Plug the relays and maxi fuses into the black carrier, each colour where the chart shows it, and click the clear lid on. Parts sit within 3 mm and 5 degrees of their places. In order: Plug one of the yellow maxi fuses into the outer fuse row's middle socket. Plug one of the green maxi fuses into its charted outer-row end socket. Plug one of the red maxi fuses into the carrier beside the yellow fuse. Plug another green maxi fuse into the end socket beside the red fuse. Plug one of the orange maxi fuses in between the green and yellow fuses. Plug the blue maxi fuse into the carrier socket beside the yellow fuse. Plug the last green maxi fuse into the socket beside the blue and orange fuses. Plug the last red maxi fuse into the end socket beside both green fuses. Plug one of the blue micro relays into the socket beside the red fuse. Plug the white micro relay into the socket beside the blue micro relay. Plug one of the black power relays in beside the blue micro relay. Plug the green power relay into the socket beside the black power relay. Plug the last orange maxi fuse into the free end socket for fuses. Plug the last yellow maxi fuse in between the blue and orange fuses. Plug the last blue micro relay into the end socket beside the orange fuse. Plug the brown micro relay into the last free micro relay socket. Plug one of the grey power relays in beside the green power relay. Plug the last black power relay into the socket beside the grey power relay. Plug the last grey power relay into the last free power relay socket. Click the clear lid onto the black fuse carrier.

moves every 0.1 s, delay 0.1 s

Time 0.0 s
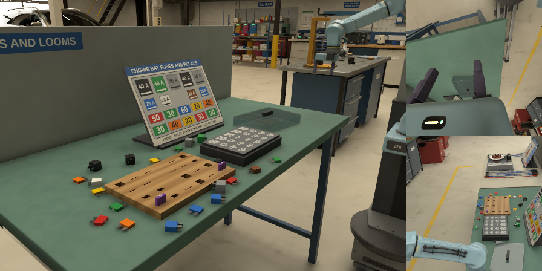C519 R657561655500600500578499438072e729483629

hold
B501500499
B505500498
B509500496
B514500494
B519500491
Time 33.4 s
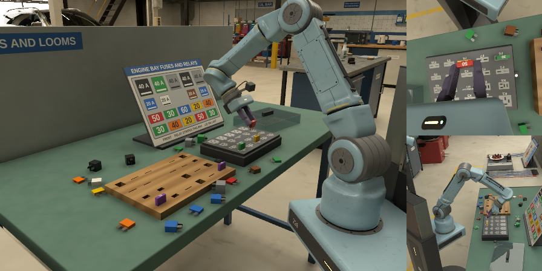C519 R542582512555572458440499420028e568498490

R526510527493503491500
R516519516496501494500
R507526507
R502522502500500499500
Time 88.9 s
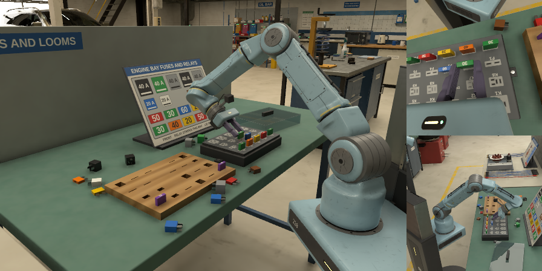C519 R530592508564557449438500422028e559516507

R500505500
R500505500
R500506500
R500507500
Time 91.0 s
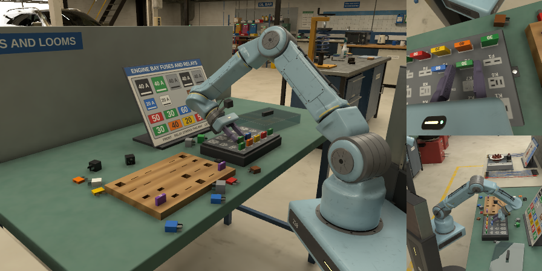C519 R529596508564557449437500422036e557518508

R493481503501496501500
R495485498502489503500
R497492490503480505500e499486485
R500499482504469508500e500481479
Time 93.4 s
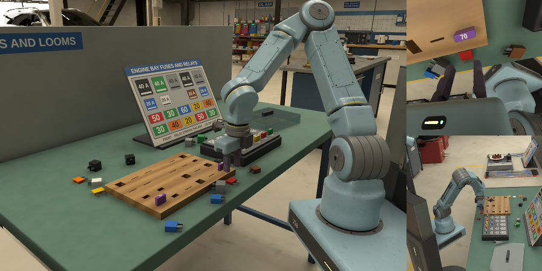C519 R524600462500600501565500576036e580501500

hold
hold
R500507501
R501515501
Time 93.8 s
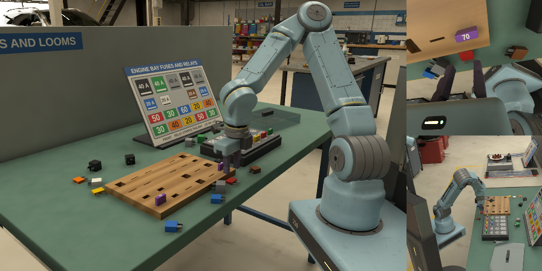C519 R524601462500600500565500576036e578502501

R501519500
R500518500
R500513500
R500507500
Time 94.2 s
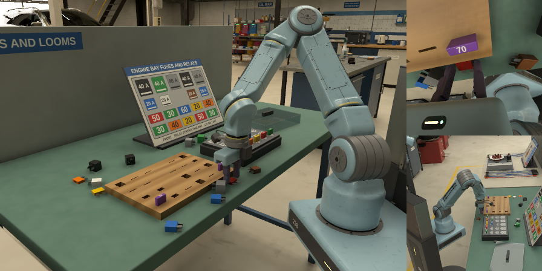C519 R524608462500600500565500576036e573505502

hold
hold
hold
R500500500500501500483
hold
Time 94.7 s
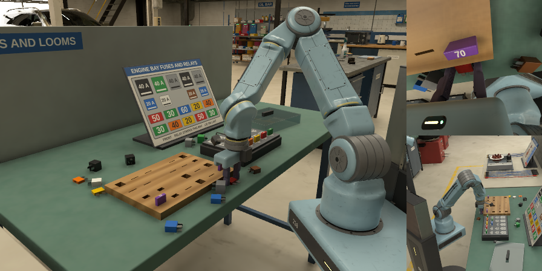C519 R524609462500600500565500576036e572505502

hold
hold
R500497500
R500484500
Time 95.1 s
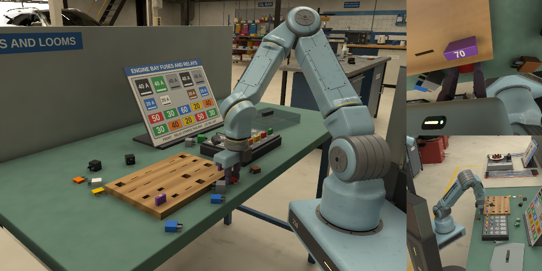C519 R524609462500600500565500576028e572505502

R500470500e522489494
R500469499500503500500
R497477499500508500500
R493487497500520500500
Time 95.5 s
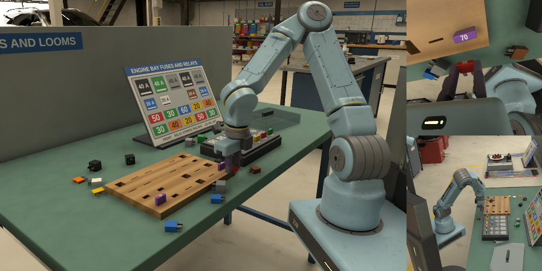C519 R524599462500600500567500575028e579501500

R490494495499532500500
R487497494499541500500
R485496493500544500500
R484496492500546500500
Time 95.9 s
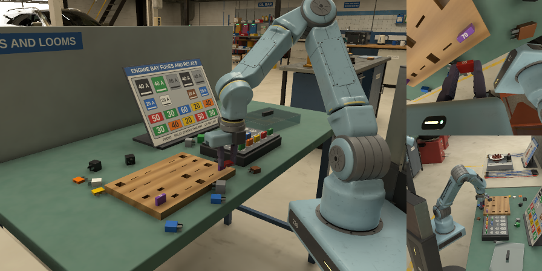C519 R520596460500600500592500539028e578497494

R482496492500547500500e485492480
R482496493500546500500e485494482
R482498493500543500500e485496483
R486506495500533501500e484500488
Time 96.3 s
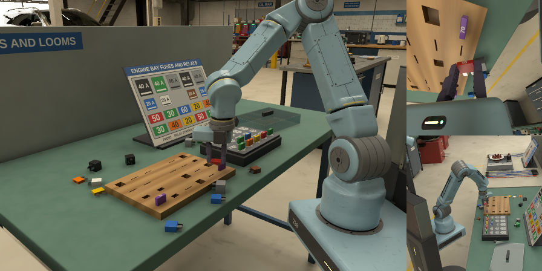C519 R513594457501600500596499470028e572494484

R490516497500523501500e481505496
R495524498500512500500
R498527499
R500518500
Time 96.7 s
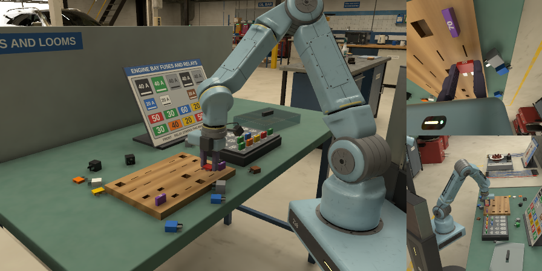C519 R508600455500600500578500438028e564495482

hold
hold
hold
R500500500500500500510
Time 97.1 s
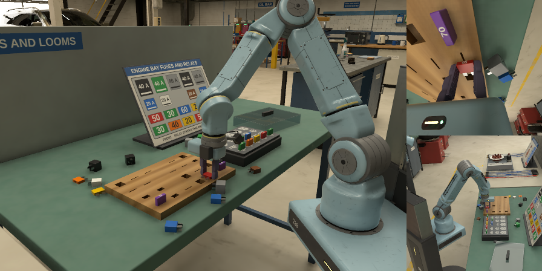C519 R508605455500600500578500438028e560497483

R500500500500500500507
hold
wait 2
R501500499
R502500498
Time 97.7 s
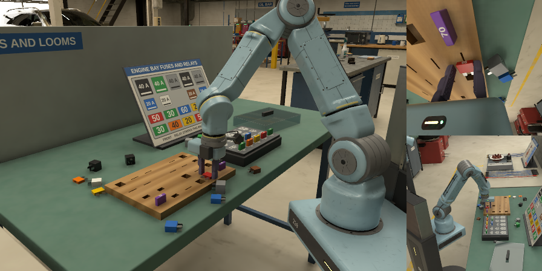C519 R508605455500600500578500438035e560497483

R501499499496500503500
R500498500492500507500
R500498502486500512500
R500498500480500516500
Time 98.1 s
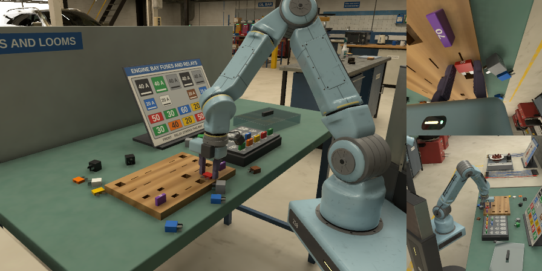C519 R508604455495600494578500438035e564497485

R500498501478500518500
R500498501478500518500
R500499500483500514500
R500501501488500509500
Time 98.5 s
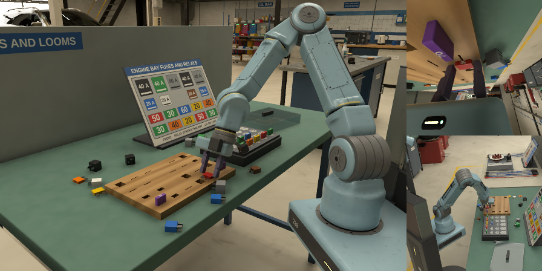C519 R508603455472589465578500438035e577505504

R500501499494500505500
R500501500
hold
hold
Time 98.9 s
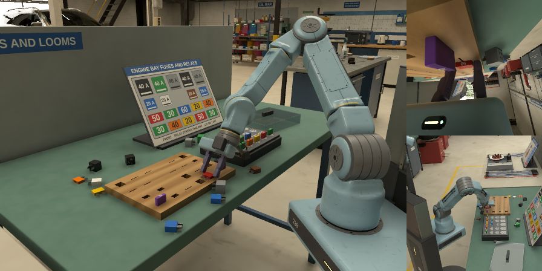C519 R509603455464582455578500438035e581511512

hold
hold
R500500500500500500484
hold
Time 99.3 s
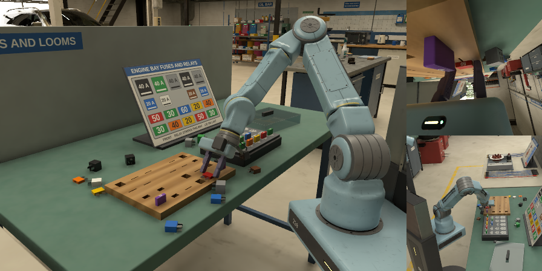C519 R508603455464582455578500438035e581511512

hold
hold
hold
hold
R500493501500501499500
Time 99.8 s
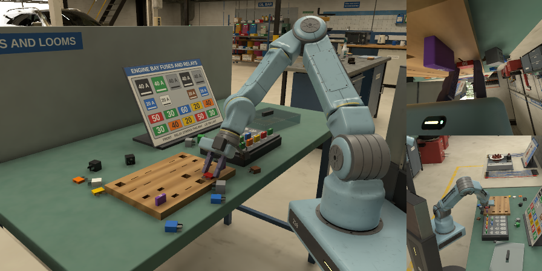C519 R508603455464582455578500438028e581511512

R501480503502503498500
R503474507506508495500e517478480
R505478513510514490500e511466462
R506486519513520485500
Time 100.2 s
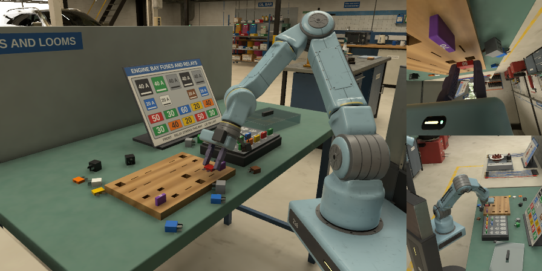C519 R509597456465585461574500433028e586506508

R508492522514524481500
R508494524514526478500
R508494526513526475500
R509494526510526474500
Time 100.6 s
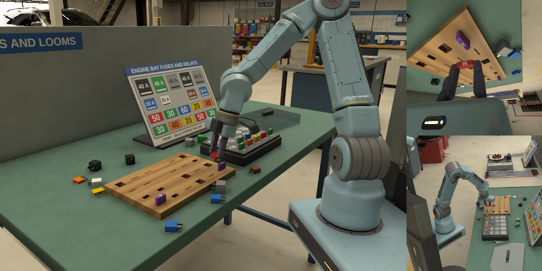C519 R512592466482598489547499412028e584491485

R509494527508527474500
R509494527505527473500e471512510
R509495526502527472500e470518520
R509496527499527472500e470522524
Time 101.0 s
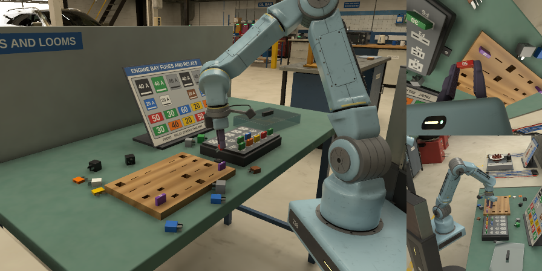C519 R516589477519598501509500400028e573492481

R509495526496526472500e472525526
R509495527493526473500e475528528
R509496527490527474500e479530530
R508498525489525476500e484530530
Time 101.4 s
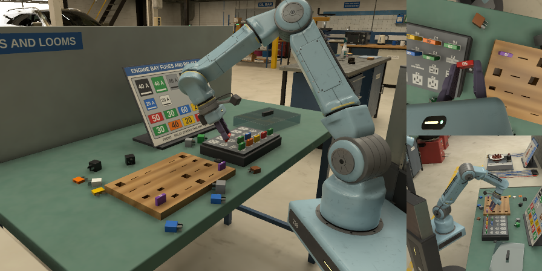C519 R519586489553583482469500405028e562501491

R507502522489522480500e487530529
R505510516491516486500
R504518510494509492500
R502518505497504496500
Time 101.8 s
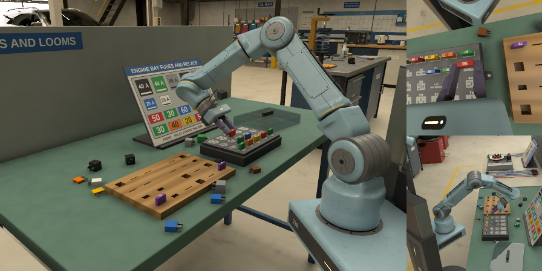C519 R522587498564561453440500420028e556513503

hold
R500502500
hold
hold
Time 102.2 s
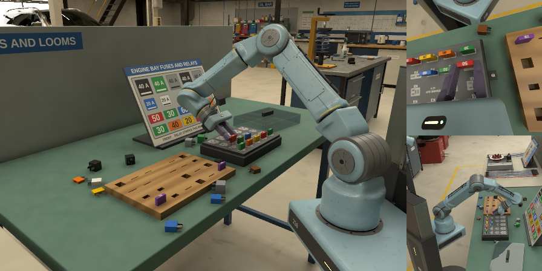C519 R523591499564557449437500422028e555517506

R500501499
R499502499
R499503499499499500500
R500504500
R500505500
